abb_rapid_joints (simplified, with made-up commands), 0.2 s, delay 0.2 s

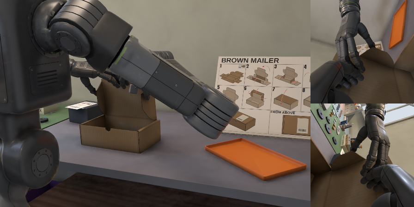R joints 36 43 -44 117 61 -38 -41, 472 -58 186, 62 28 -74, 5 92 38, 81, tips 14 -2 124, 21 94 126, 4 94 125, -13 94 122, -29 96 106. L joints 28 36 -32 118 59 -47 -46, 471 62 188, 63 -26 -73, -7 92 -38, 81, tips 14 2 124, 21 -94 125, 4 -94 125, -13 -94 122, -28 -95 107. Torso joints 334. Base. Camera -586 -718 427, 85 47 -22, 48 -88 -4
T_ROB_R: MoveAbsJ [36.3,42.9,-44.4,117.1,61.3,-38.2,-41.0], v10, fine, tool0;
T_ROB_R: g_MoveTo 81.1;
T_ROB_R: Set_thumb [14.4,-2.0,123.9];
T_ROB_R: Set_index [21.1,94.3,125.7];
T_ROB_R: Set_middle [3.6,94.0,125.5];
T_ROB_R: Set_ring [-12.7,94.5,121.8];
T_ROB_R: Set_little [-28.8,96.5,106.2];
T_ROB_L: MoveAbsJ [27.7,35.7,-32.1,118.2,59.1,-47.3,-46.4], v10, fine, tool0;
T_ROB_L: g_MoveTo 80.7;
T_ROB_L: Set_thumb [14.4,1.8,124.2];
T_ROB_L: Set_index [21.0,-93.9,125.5];
T_ROB_L: Set_middle [3.7,-94.0,125.3];
T_ROB_L: Set_ring [-12.6,-94.5,121.7];
T_ROB_L: Set_little [-28.3,-95.3,107.0];
Set_torso [334.5];
Set_base [0.0,0.0,0.0];

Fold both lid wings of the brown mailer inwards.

T_ROB_R: MoveAbsJ [37.3,53.3,-41.1,116.8,80.6,-37.3,-48.7], v300, fine, tool0;
T_ROB_R: g_MoveTo 77.2;
T_ROB_R: Set_thumb [17.3,1.4,124.4];
T_ROB_R: Set_index [21.1,93.6,125.6];
T_ROB_R: Set_middle [3.7,94.0,125.5];
T_ROB_R: Set_ring [-12.6,94.4,121.7];
T_ROB_R: Set_little [-27.9,95.2,106.7];
T_ROB_L: MoveAbsJ [27.3,45.4,-26.2,118.0,76.0,-47.7,-50.3], v300, fine, tool0;
T_ROB_L: g_MoveTo 76.0;
T_ROB_L: Set_thumb [17.7,-2.7,124.4];
T_ROB_L: Set_index [20.9,-94.1,125.5];
T_ROB_L: Set_middle [3.7,-94.2,125.3];
T_ROB_L: Set_ring [-12.6,-94.6,121.7];
T_ROB_L: Set_little [-27.8,-96.3,107.0];
Set_base [-0.2,-0.2,0.0];
